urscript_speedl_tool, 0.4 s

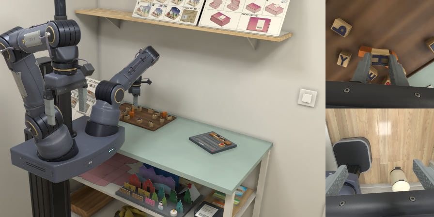R -249 391 944, 0 100 0, -51 0 -86, 110. L -136 809 2156, 0 100 0, 17 0 -99, 29. Base. Camera 892, 2 36 93, 100 -5 0

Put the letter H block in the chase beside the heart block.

speedl(in_tool([0.001, 0.000, 0.000, 0.00, 0.00, 0.00]), a=5) # right
rq_move(0) # right
speedl(in_tool([0.196, 0.211, 0.000, -0.01, 0.00, 0.54]), a=5) # left
rq_move(206) # left
set_base([0.000, 0.000, 0.000])
